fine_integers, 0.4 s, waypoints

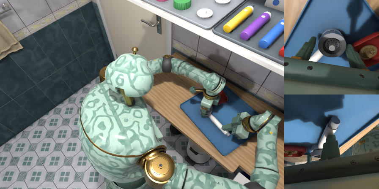R 496 -173 43, -33 48 -81, -81 -59 -1, 0. L 485 -40 48, 0 1 -100, 85 53 1, 72. Base. Camera 48 -398 931, 17 56 -81, 89 -44 -11
49563,-17273,4312,-24485,12438,7733,0,48531,-3990,4807,-15155,-27482,-132,7213,0,0,0

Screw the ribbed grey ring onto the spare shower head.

49482,-17282,3764,-24528,12490,7756,0,48480,-4091,4726,-12181,-28918,-86,7213,5,-16,4
